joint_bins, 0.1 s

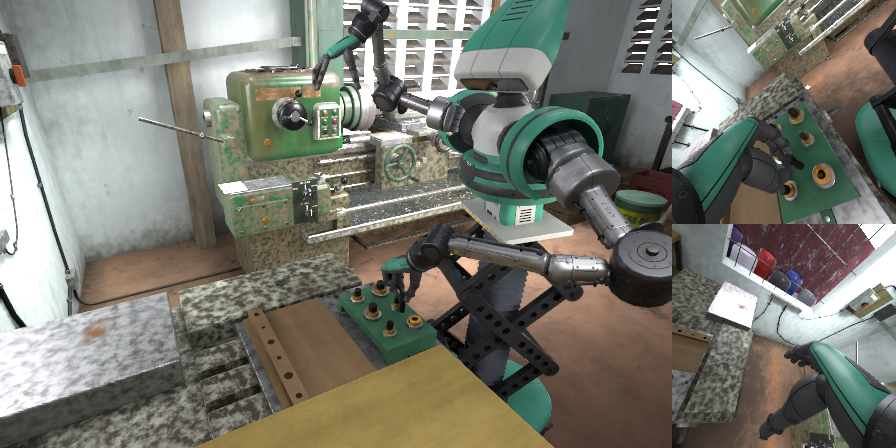R joints 108 47 -49 103 77 -115 47, 455 -202 587, 0 0 -100, 100 0 0, 96, tips 15 -12 123, 21 106 124, 4 106 125, -13 107 122, -28 104 102. L joints -7 70 -10 131 77 -52 -30, 338 195 134, 0 -1 -100, -43 90 -1, 11, tips 15 -33 124, 24 -60 125, 6 -59 125, -10 -42 56, -22 -42 51. Torso joints 256. Base. Camera 581 959 683, -9 -90 -42, -99 10 -1

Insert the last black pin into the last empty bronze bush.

128 128 128 128 128 128 128 255 128 128 128 128 128 128 128 128 128 128 128 128 128 128 128 127 128 128 128 128 129 128 0 128 128 128 128 128 128 128 128 128 128 128 128 128 128 128 128 128 128 128
